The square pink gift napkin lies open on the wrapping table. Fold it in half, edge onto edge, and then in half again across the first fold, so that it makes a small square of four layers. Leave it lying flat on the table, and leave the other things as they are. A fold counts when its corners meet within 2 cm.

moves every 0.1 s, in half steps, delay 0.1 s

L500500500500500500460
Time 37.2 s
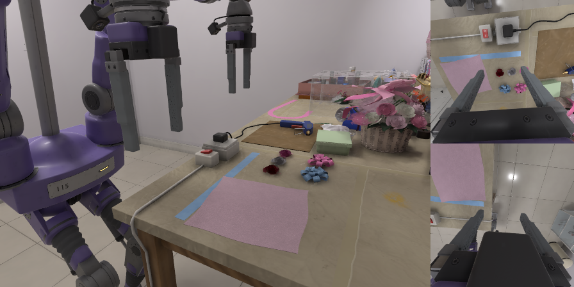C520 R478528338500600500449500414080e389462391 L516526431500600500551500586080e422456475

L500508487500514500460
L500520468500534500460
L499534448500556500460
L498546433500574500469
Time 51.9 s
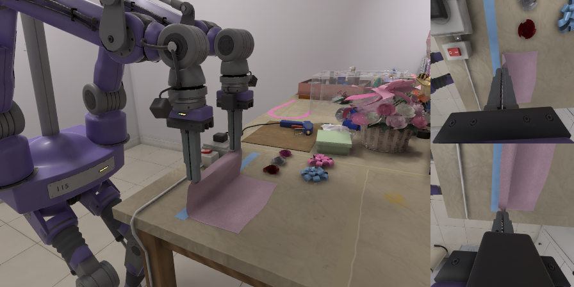C520 R489561365500600500586500449001e395464395 L512560404500600500586500449002e434463463

R551548470499502498500 L557548468
R544552475 L548552473499502498500
R535552480498502501500 L539550478
R525544485498502501500 L528542484
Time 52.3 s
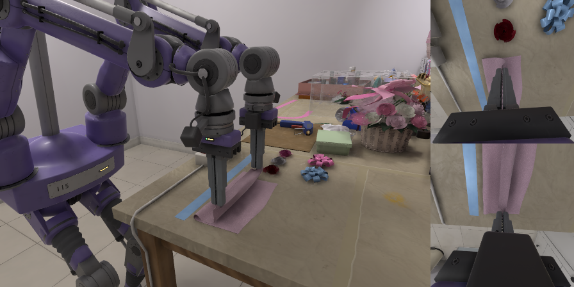C520 R500571358500600501585500448001e407475390 L524571397499600500585500447002e445474455

R516532490 L518534490500502500500
R507516496 L507518496
hold
R500500500 L500500500
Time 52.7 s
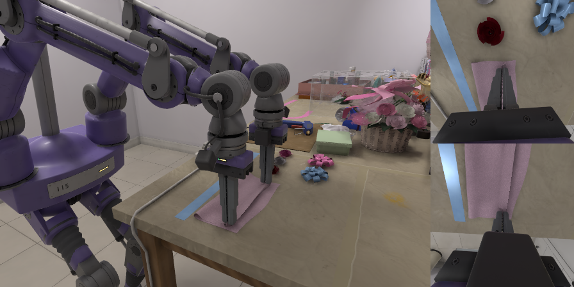C520 R504578356500600500585500447001e412480389 L529578394499600500584500446002e450480452

R500500500500502500500
hold
hold
R500500500500500500526 L500500500502500499526
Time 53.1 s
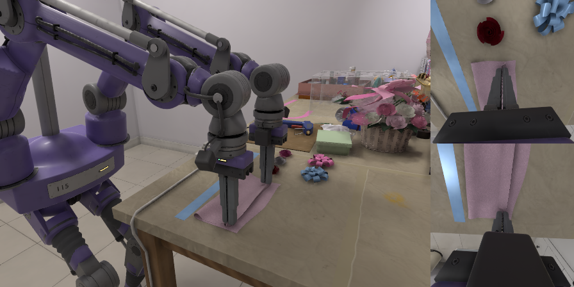C520 R504578356500600500584500446001e412480389 L529578394500600500584500446002e450480452

hold
L500500500
hold
hold
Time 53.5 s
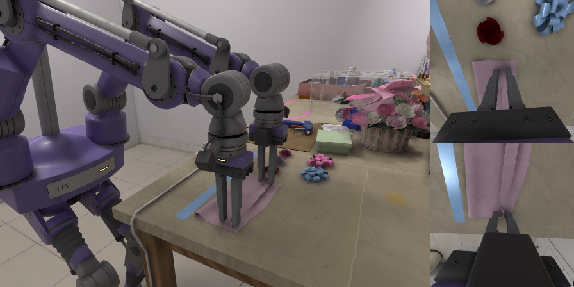C520 R504578356500600500584500446024e412480388 L529578394500600500584500446022e450480451

hold
R499502498
R505504496 L506504498
R512506492 L513506494
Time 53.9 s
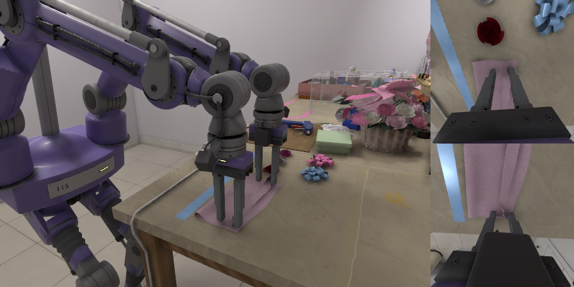C520 R504578356500600500584500446027e412480388 L529578394500600500584500446028e450480451

R518504485 L522504490
R521502482 L527502487
R525500479 L529500486
R525494481 L526494489
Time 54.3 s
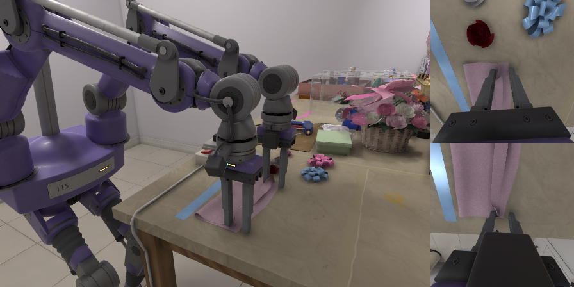C520 R508579352500600500584500446027e415484387 L534579392500600500584500446028e453484450

R520478495499510498500 L513476508
R512462517499522498500 L498454532
R515454544499542496500 L488438559
R521456563498562494500 L485432579
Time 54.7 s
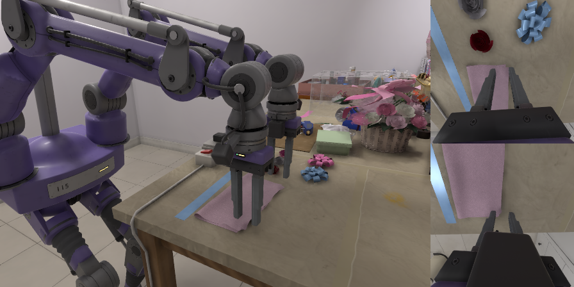C520 R512573353501600500577499436027e417486387 L536572396500600500584500446028e453484451

R527464573498572494500 L481436589
R529476579498574494500 L480440591
R529484581498574494500 L479444594
R529490581498572494500 L480446596
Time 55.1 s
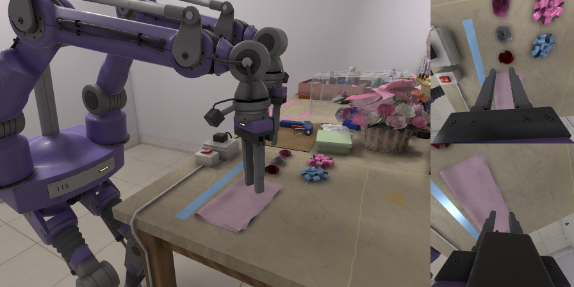C520 R518566370504600497533495406027e416483393 L532558415500600500584500446028e444470462

R529498581500572494500 L480448597
R531506580500572494500 L480452597
R529514575498568494500 L480456591
R526520565498562494500 L481462582
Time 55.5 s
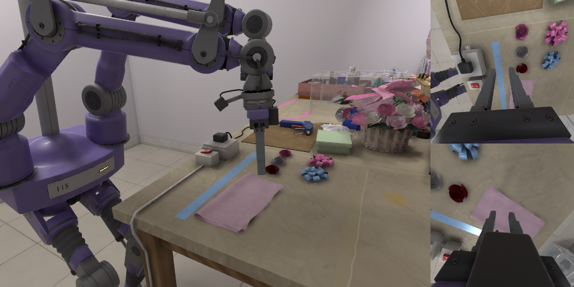C520 R525566388506600493479494402027e419484401 L527546437500600500584500446028e434461471

R520524546501550496500 L486470566
R512524530499536498500 L491478549
R507516515499520498500 L496488527
hold
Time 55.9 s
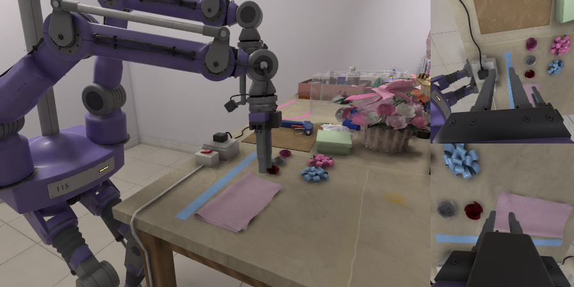C520 R529571397505599489447494415027e423489405 L525540450500600500584500446028e426457476

hold
hold
hold
R511502494496504495500
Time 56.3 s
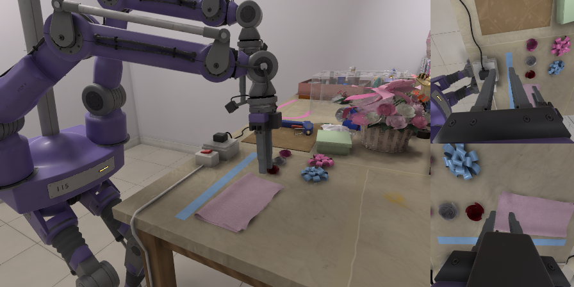C520 R529571397506599489446494416027e423489406 L524540450500600500584500446028e426457476

R521508489495508491500
R521526489495508491500
R514542491495506491500
R507540496496504495500
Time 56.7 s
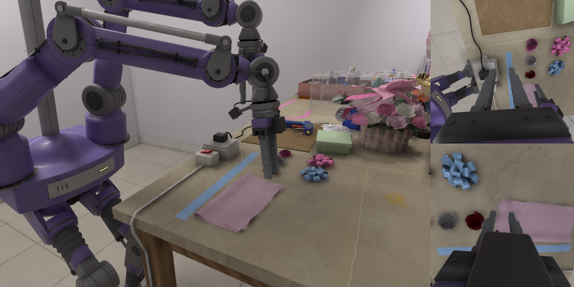C520 R533575395511598486442495419027e424491406 L525540450500600500584500446028e426457476

R502528499 L498500501
R500516500
hold
hold
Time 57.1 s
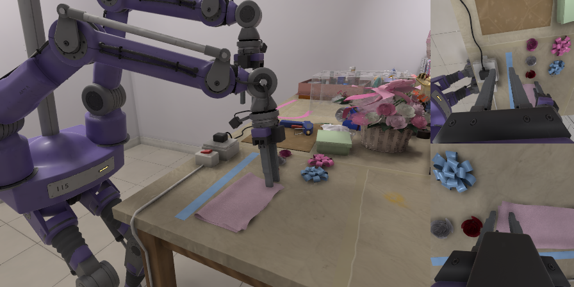C520 R533580395513598484441495420027e425492406 L524540450500600500584500446028e426457476

R497510497499500503472
R496510493
R492510490
R490508482
R494510489
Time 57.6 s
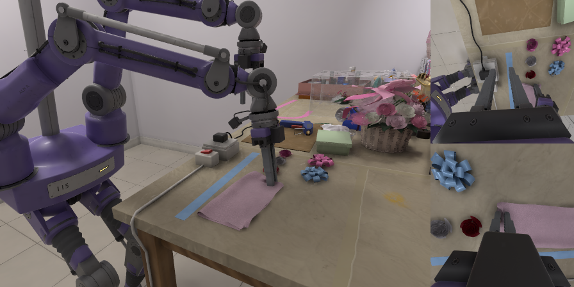C520 R533580394512598484441495420002e425491405 L524540451500600500584500446028e426457476

hold
R499510496500500500500
hold
hold
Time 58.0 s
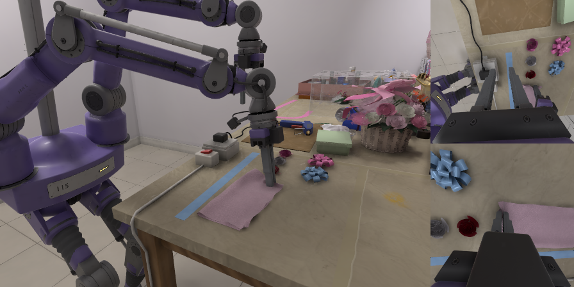C520 R532580393512598484441495420002e424491405 L524540451500600500584500446028e426457476

R499510496
hold
hold
R498490494
R495468491
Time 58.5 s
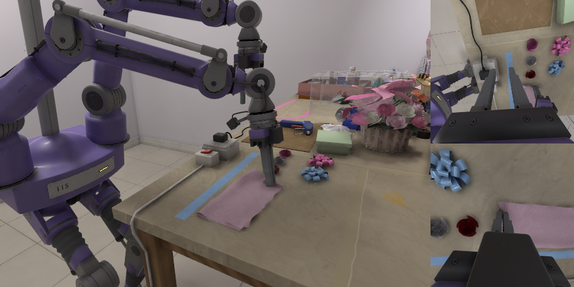C520 R532579393512598484441495420002e424490405 L524540450500600500584500446028e426457476

R492448488505500496500
R486438484512500492500
R480440473513500489500
R476450468514500491500
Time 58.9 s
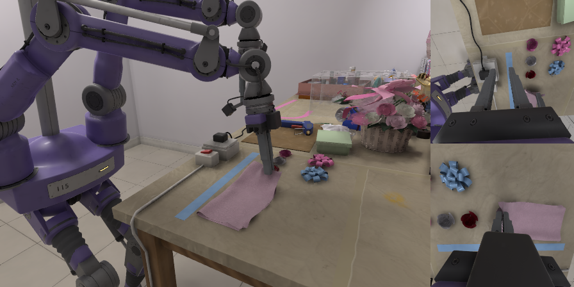C520 R529568389516598490441501420002e419484403 L524540450500600500584500446028e426457476

R476460466512500492500
R479472469510500492500
R487486481
hold
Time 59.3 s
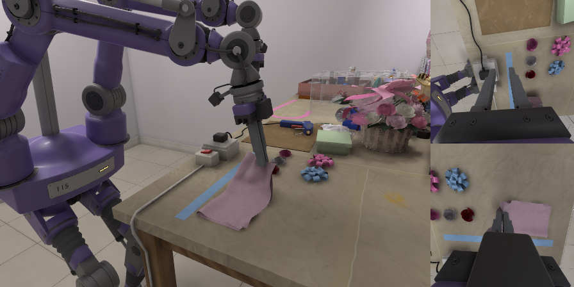C520 R524560382522598498441511420002e411476399 L524540450500600500584500446028e426457476

hold
hold
R486500484508500493500 L500500500
R473500465517500488500
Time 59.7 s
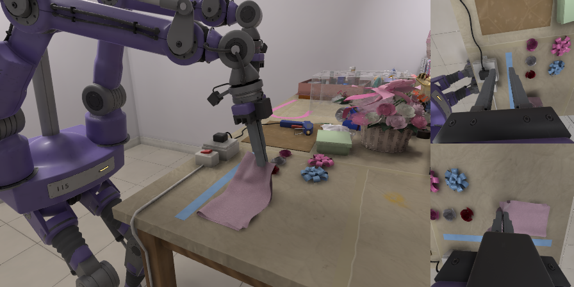C520 R524560382523597498441512420002e410475399 L524540450500600500584500446028e426457476

R461508448522498484500
R457518441525500481500
R454528439529500480500
R457534441529500480500
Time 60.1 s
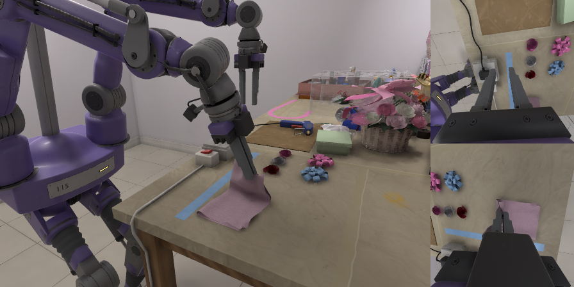C520 R515563370535592515444534424002e402470393 L524540450500600500584500446028e426457476

R464540449527500480500
R469544460524500483500
R478542474519498487500
R488534483514498491500
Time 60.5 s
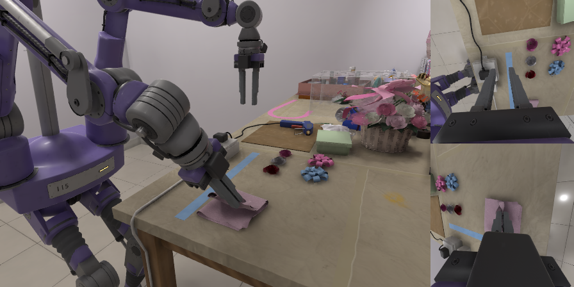C520 R508572360548582532451555433002e400470386 L524540450500600500584500446028e426457476

R495518491507500496500
R499506498
hold
hold
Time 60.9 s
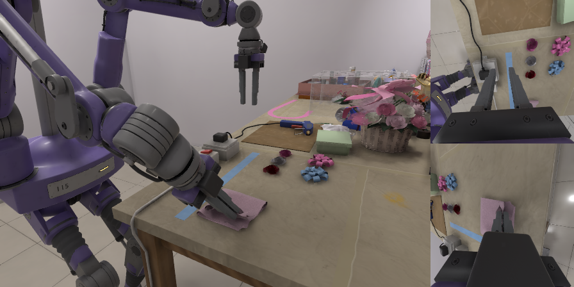C520 R507575359550579536453560435002e401473382 L524540450500600500584500446028e426457476

R500500500500500500530
hold
hold
hold
hold
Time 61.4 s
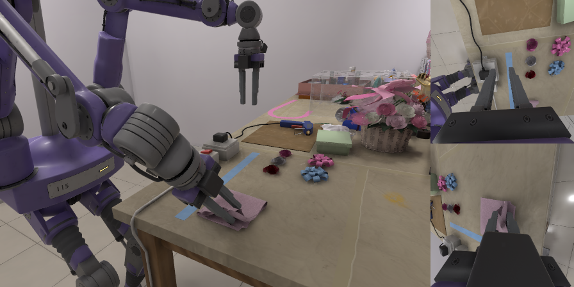C520 R507575359550579536453560435026e401473382 L524540450500600500584500446028e426457476

hold
hold
R500504500485500511500
R503508501460500531500
R509508501446500539500
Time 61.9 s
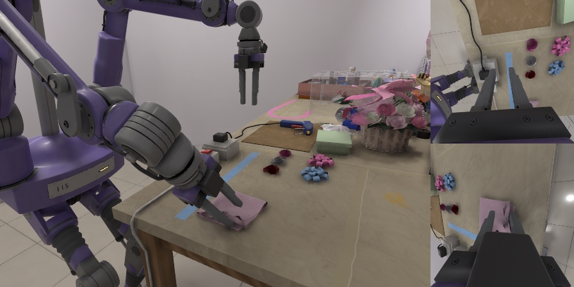C520 R507576358548582532451555433032e401473383 L524540450500600500584500446028e426457476

R510508499446500539500
R508508491451500536500
R506506485454500532500
R501502477466500524500
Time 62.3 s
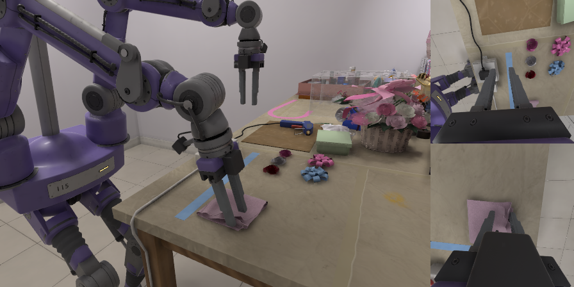C520 R508578358521598497441510420032e406474390 L524540450500600500584500446028e426457476

R493500467481502513500
R487500460491502505500
R483502461
R485500469
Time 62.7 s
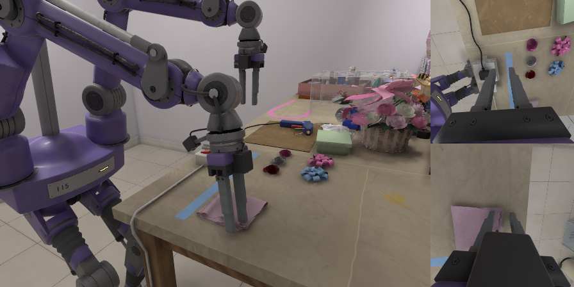C520 R507578351509598480441489420032e410477391 L524540450500600500584500446028e426457476

R486496477
R489484485
R492468490
R494454496
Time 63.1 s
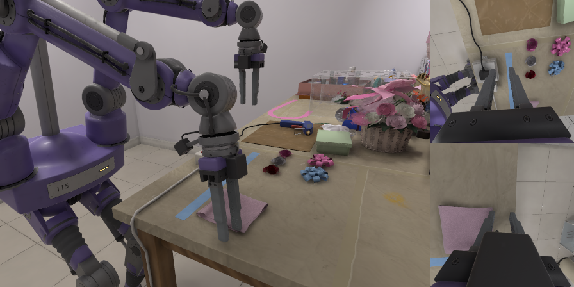C520 R504576346509598480441489420032e408476390 L524540450500600500584500446028e426457476

R496444499
R498456501
R499480503
hold
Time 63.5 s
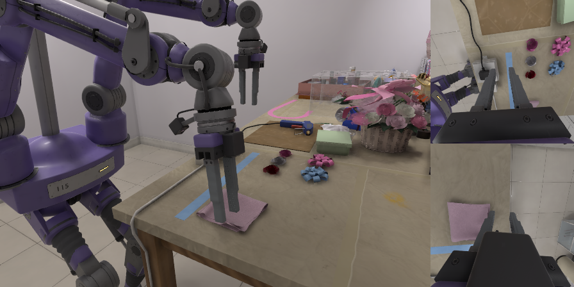C520 R503566345509598480441489420032e405472391 L524540450500600500584500446028e426457476

hold
R500496500
R491472503
R478448510
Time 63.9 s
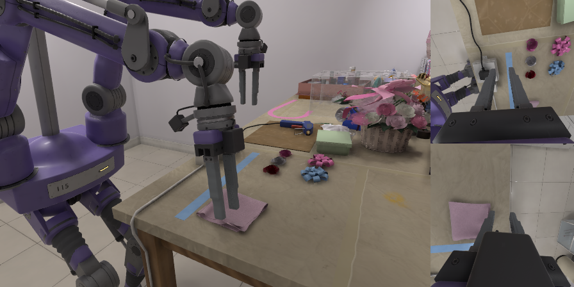C520 R503565345509598480441489420032e404472391 L524540450500600500584500446028e426457476

R451436523
R425436534
R410446541
R408458541
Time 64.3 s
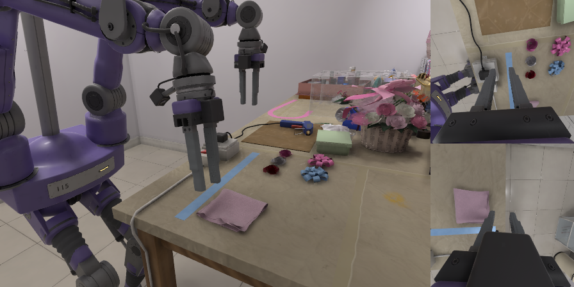C520 R492552350509598480441489420032e392463395 L524540450500600500584500446028e426457476

R425472534
R447484524
R474494511
R492498503
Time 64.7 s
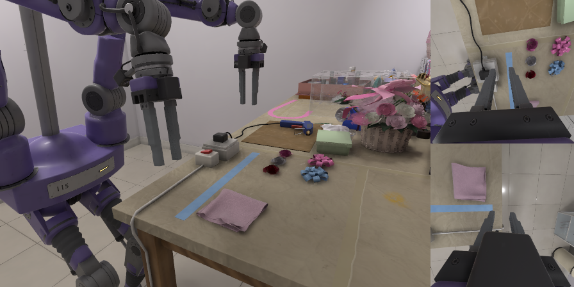C520 R476545358509597480441489420032e375455401 L524540450500600500584500446028e426457476

R500500500
hold
hold
hold
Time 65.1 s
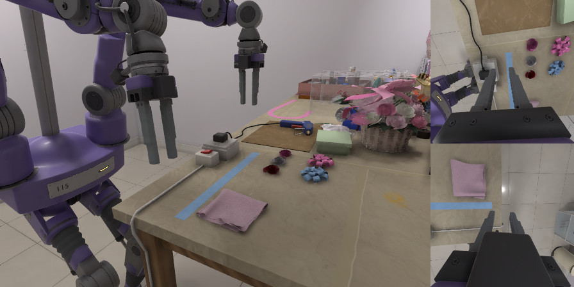C520 R475545358509598480441489420032e375455402 L524540450500600500584500446028e426457476

hold
hold
hold
hold
